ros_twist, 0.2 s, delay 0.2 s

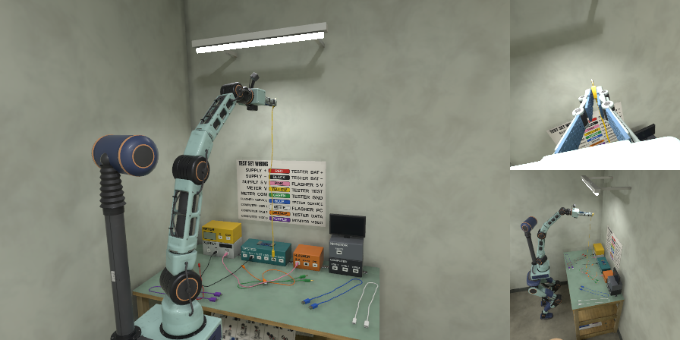R 604 -124 1589, 97 -22 -11, -22 -98 0, 10. Base. Camera -755 -580 1510, 92 37 -15, 37 -93 -3

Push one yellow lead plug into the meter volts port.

twist: {linear: {x: 0.000, y: 0.000, z: 0.000}, angular: {x: 0.00, y: 0.00, z: 0.00}}
gripper: {position: 0.000}
cmd_vel: {linear: {x: 0.000, y: 0.000}, angular: {z: 0.00}}
